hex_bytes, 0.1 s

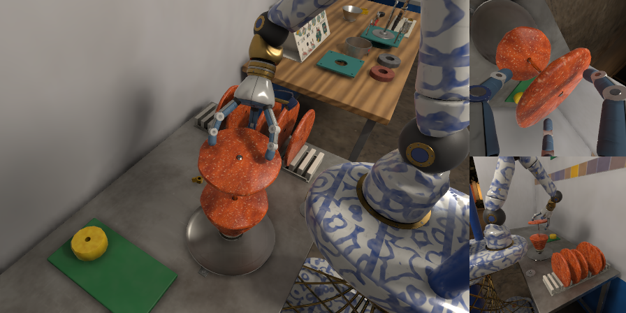R 51 453 483, -18 76 -62, -22 -65 -73, 124, tips 0 -70 147, 60 35 147, -60 35 147. Base. Camera 767, 5 71 70, 100 -7 0

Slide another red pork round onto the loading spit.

8058087F98827FE7FD206800800800800800800800800800800800800
